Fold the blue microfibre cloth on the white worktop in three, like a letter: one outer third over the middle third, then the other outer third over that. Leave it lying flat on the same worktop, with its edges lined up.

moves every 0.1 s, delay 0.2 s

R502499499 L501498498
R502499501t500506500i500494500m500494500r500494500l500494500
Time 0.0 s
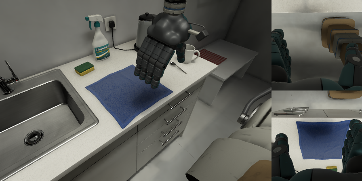C543 R527575362500600500423500437156t500404681i543593684m514593684r486593684l457593684e591481317 L394599225501600500578500563156t500597680i543407683m514407683r486407683l457407683e376543146

R503500504501499501500t500511500i500489500m500489500r500489500l500489500 L500499498
R505501506t500511500i500489500m500489500r500489500l500489500
R508502508501499501500t500510499i500489500m500489500r500489500l500489500
R509502509501499501500t500509499i500489500m500489500r500489500l500489500
R509502508501499502500t500510499i500489499m500489499r500489499l500489499
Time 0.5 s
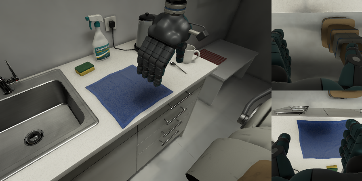C543 R528575365499600501423500436143t500414681i543582684m514582684r486582684l457582684e592482318 L394599225501600500578500563156t500597680i543407683m514407683r486407683l457407683e376544146

R509503508t500510499i500490499m500490499r500490499l500490499
R508503508501499501500t500510500i500489500m500489500r500489500l500489500
R508503507t500511500i500488500m500488500r500488500l500488500
R508503507501499501500t500511500i500488500m500488500r500488500l500488500
R507502505t500511500i500488500m500488500r500488500l500488500
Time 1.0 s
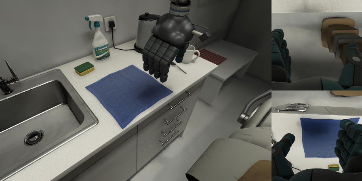C543 R532578371496600502425498434111t500428681i543565684m514565684r486565684l457565684e598491321 L394599225501600500578500563156t500597680i543407683m514407683r486407683l457407683e376544146

Rt500511500i500488500m500488500r500488500l500488500
Rt500511500i500488500m500488500r500488500l500488500
R502498497t500511500i500488500m500488500r500488500l500488500
Rt500511500i500488500m500488500r500488500l500488500
Rt500511500i500488500m500488500r500488500l500488500
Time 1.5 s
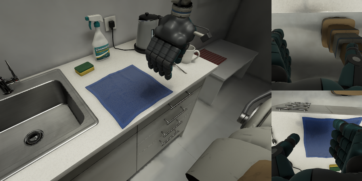C543 R533579373495600502425498433080t500442681i543547684m514547684r486547684l457547684e600494322 L394599225501600500578500563156t500597680i543407683m514407683r486407683l457407683e376544146

Rt500512500i500488500m500488500r500488500l500488500
Rt500512500i500488500m500488500r500488500l500488500
Rt500512500i500495500m500495500r500495500l500495500
Rt500512500i500495500m500495500r500495500l500495500
Rt500508500i500499500m500499500r500499500l500499500
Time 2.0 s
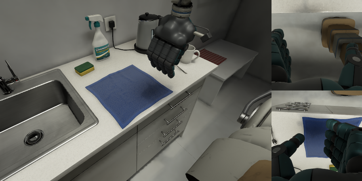C543 R533579373495600502425498434049t500456681i543531684m514531684r486531684l457531684e600494322 L394599225501600500578500563156t500597680i543407683m514407683r486407683l457407683e376544146

Rt500506498i500495499m500495499r500495499l500495499
Rt500503500i500499500m500499500r500499500l500499500
Rt500503499
Rt500500501
R504499499t500501500
R507501502t500509498i500497499m500497499r500497499l500497499
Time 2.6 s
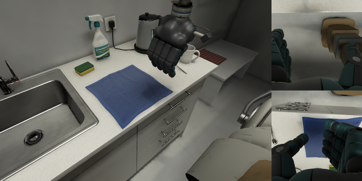C543 R533579373495600502425498434038t500464680i543528683m514528683r486528683l457528683e600494322 L394599225501600500578500563156t500597680i543407683m514407683r486407683l457407683e376544146

R509503505500500501500t500503500i500501500m500501500r500501500l500501500
R511505508500499501500t500505499i500498500m500498500r500498500l500498500
R513508510501499501500t500500501i500501500m500501500r500501500l500501500e511525506
R514511510e516536508
R515515511500500501500e514540509
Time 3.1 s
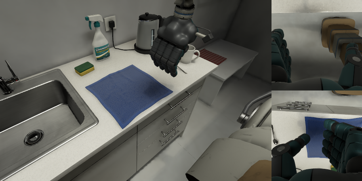C543 R537582378494600502426497433033t500468680i543527683m514527683r486527683l457527683e604503324 L394599225501600500578500563156t500597680i543407683m514407683r486407683l457407683e376543146

R515517510e512543508
R513521509500500500500
R511523509499501500500
R509525507
R506527505499501500500
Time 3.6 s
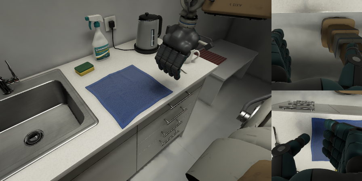C543 R543593385492600501426495433035t500468681i543528683m514528683r486528683l457528683e610527329 L394599225501600500578500563156t500597680i543407683m514407683r486407683l457407683e376544146

R503527502498501499500
R500525501497501499500
R498522499497500499500
R497519498498500499500
R497515498499500499500
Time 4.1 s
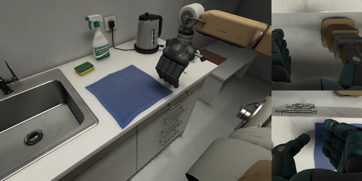C543 R544607388492600497425492434035t500468681i543528683m514528683r486528683l457528683e608547331 L394599225501600500578500563156t500597680i543407683m514407683r486407683l457407683e376544146

R497510498499500500500
R499505497499500500500
R500501497
hold
hold
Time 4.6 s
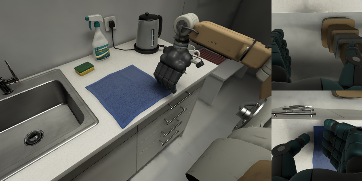C543 R543614387493600494425491434035t500468681i543528683m514528683r486528683l457528683e604558332 L394599225501600499578500563156t500597680i543407683m514407683r486407683l457407683e376543146

R500498499
R500499499
R495508496
R489519493
R489522493
R495518496
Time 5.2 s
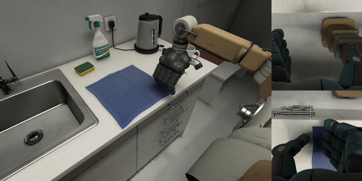C543 R541617387493600494425491434035t500468681i543528683m514528683r486528683l457528683e604561332 L394599225501600500578500563156t500597680i543407683m514407683r486407683l457407683e376544146

R498512497
hold
R499511498
hold
Ri500499500m500499500r500499500l500499500
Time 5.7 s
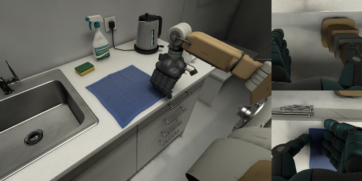C543 R539622387496600497425495434034t500468680i543528683m514528683r486528683l457528683e601569332 L394599226501600500578500563156t500597680i543407683m514407683r486407683l457407683e376544147

R499507498497500503500t500503501i500496500m500496500r500496500l500496500
R498503497
R497502496i500496500m500496500r500496500l500496500
R497502495t500504500i500496500m500496500r500496500l500496500
R497502495t500504500i500496500m500496500r500496500l500496500
R496502494t500504500i500496500m500496500r500496500l500496500
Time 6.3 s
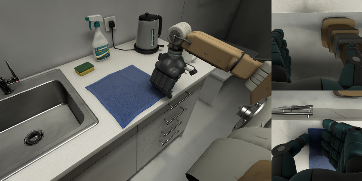C543 R538621386495600496425494435030t500469680i543524683m514524683r486524683l457524683e601568331 L394599226501600499578500563156t500597680i543407683m514407683r486407683l457407683e376545146

R496502494t500504500i500496500m500496500r500496500l500496500
R497502494t500504500i500496500m500496500r500496500l500496500
R497502495t500504500i500496500m500496500r500496500l500496500
R497502495t500504500i500496500m500496500r500496500l500496500
R497502494i500496500m500496500r500496500l500496500
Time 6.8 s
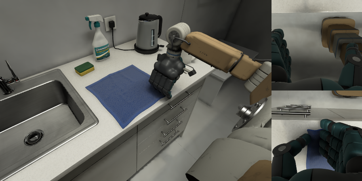C543 R536621384494600496425493434021t500472680i543518683m514518683r486518683l457518683e600569331 L394599226501600500578500563156t500597680i543407683m514407683r486407683l457407683e376544146

R497502494t500504501i500496501m500496501r500496501l500496501
R497502495i500496501m500496501r500496501l500496501
R497502495t500504500i500496500m500496500r500496500l500496500
R497502495t500505500i500495500m500495500r500495500l500495500
R498502496t500505500i500495500m500495500r500495500l500495500
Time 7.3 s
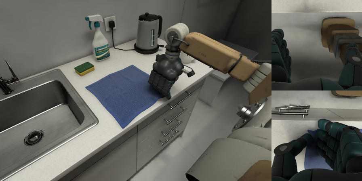C543 R535621383494600496425493434013t500474680i543513684m514513684r486513684l457513684e600570331 L394599225501600500578500563156t500597680i543407683m514407683r486407683l457407683e376544146

R498494495t500505500i500495500m500495500r500495500l500495500
R496484493500500500500t500505500i500495500m500495500r500495500l500495500
R492474489t500505500i500496500m500496500r500496500l500496500
R488469483501500499500t500505500
R484474476502500499500t500505500
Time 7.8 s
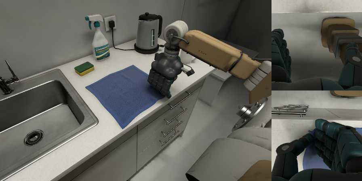C543 R533617380494600495425493434001t500479680i543506684m514506684r486506684l457506684e600569331 L394599225501600499578500563156t500597680i543407683m514407683r486407683l457407683e376544146

R480483471502500499500t500508497i500496498m500496498r500496498l500496498
R479497469501500499500t500519492i500491496m500491496r500491496l500491496
R480510472501500499500t500528486i500486494m500486494r500486494l500486494
R486517479501500500500t500528485
R492518487501500500500t500528486
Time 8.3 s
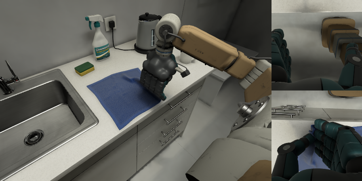C543 R522611365497600500425497434000t500481681i543504684m514504684r486504684l457504683e595573334 L394599225501600499578500563156t500597680i543407683m514407683r486407683l457407683e376544146

R498512494
R500504498m500488494
hold
hold
hold
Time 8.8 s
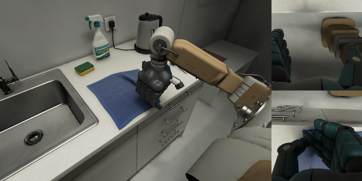C543 R520617362497600501425498434000t500481681i543503684m514503684r486503684l457503684e592582331 L394599225501600500578500563156t500597680i543407683m514407683r486407683l457407683e376543146

hold
R501497499
hold
hold
R502498499
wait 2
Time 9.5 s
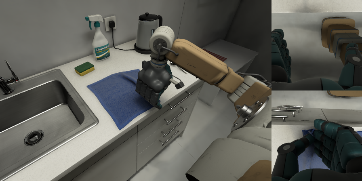C543 R520616362497600500425498434000t500481681i543503684m514503684r486503684l457503684e593581331 L394599225501600500578500563156t500597680i543407683m514407683r486407683l457407683e376544146

hold
R501499499499500500500t500526487i500490495m500490495r500490495l500490495
Rt500514493i500502498m500502498r500502498l500502498
R501498500499500501500t500496499i500517500m500517500r500517500l500517500
R501498500498500501500t500487500i500524500m500524500r500524500l500524500
R502500500498500501500t500483501m500522500r500522500
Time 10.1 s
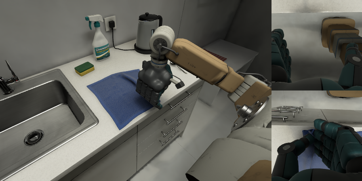C543 R520616362497600499425497434000t500481680i543504683m514504683r486504683l457504683e593581331 L394599225501600500578500563156t500597680i543407683m514407683r486407683l457407683e376544146

R502502500t500486501i500513500m500514500r500514500l500513500
R502503499499500501500t500493500m500506500r500506500
R500503498498500501500m500502500r500502500
R496501495
R491499490
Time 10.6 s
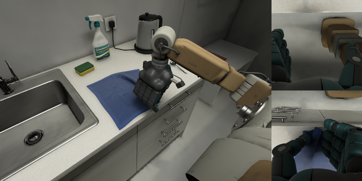C543 R520618362495600496425494434035t500468680i543529683m514529683r486529683l457529683e593580331 L394599225501600500578500563156t500597680i543407683m514407683r486407683l457407683e376544146

R487498486501500502500
R484497485501500504500
R484497484500500504500
R485494486499500504500
R489486492499502503500
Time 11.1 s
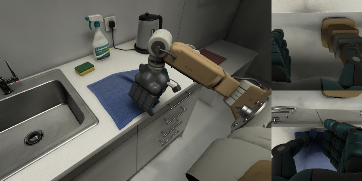C543 R514618357492600496425491434035t500468680i543529683m514529683r486529683l457529683e590585330 L394599225501600500578500563156t500597680i543407683m514407683r486407683l457407683e376544146

R495477500500503502500
R497470516500505501500
R497468531499507501500
R498475543499507502500
R500484548500507502500
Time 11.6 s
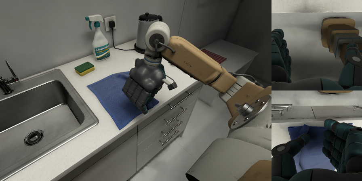C543 R508607359487599496422488439035t500468680i543529683m514529683r486529683l457529683e585579337 L394599225501600500578500563156t500597680i543407683m514407683r486407683l457407683e376544146

R500491550501508502500
R500495551502508502500
R500500550502507501500
R501503550502508500500
R500505550502508499500
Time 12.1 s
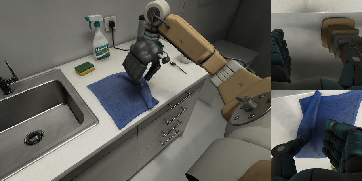C543 R507600383483599497415484450035t500468680i543529683m514529683r486529683l457529683e579575343 L394599225501600500578500563156t500597680i543407683m514407683r486407683l457407683e376543146

R500508550502507497500
R499512549500507495500
R499516546499508493500
R499517535499506494500
R499516523500504495500
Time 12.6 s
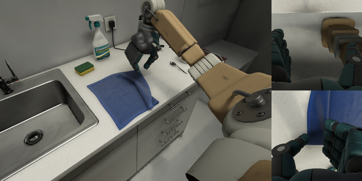C543 R507604411485599498408486463035t500468680i543529683m514529683r486529683l457529683e559572349 L395599225500600500578500563156t500597680i543407683m514407683r486407683l457407683e376543146

R501509511
R501502502
hold
hold
hold
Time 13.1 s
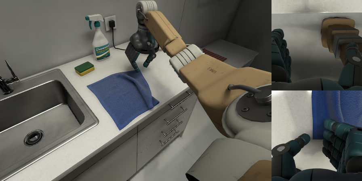C543 R507610423492600497405491469035t500468680i543529683m514529683r486529683l457529683e546567353 L395599225501600500578500563156t500597680i543407683m514407683r486407683l457407683e377542145

hold
L500498497
R501499498
hold
R500498498
hold
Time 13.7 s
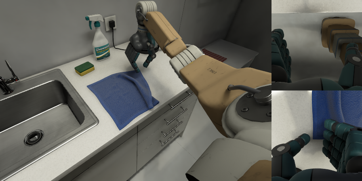C543 R507611423492600497405491469035t500468680i543529683m514529683r486529683l457529683e546568352 L395599225501600499578500563156t500597680i543407683m514407683r486407683l457407683e377543145

hold
R495506501500501500500
R490514504
R491519503500502500500
R494519501
R498516500501501500500
R500512499
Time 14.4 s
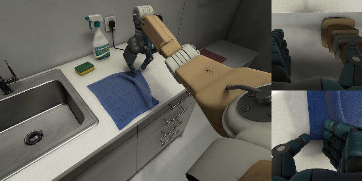C543 R503616425492600497405491471035t500468680i543529683m514529683r486529683l457529683e542568352 L395599225501600499578500563156t500597680i543407683m514407683r486407683l457407683e377543145

R501506498
Rt500499501
hold
hold
R500504498t500500501i500497500m500497500r500497500l500497500
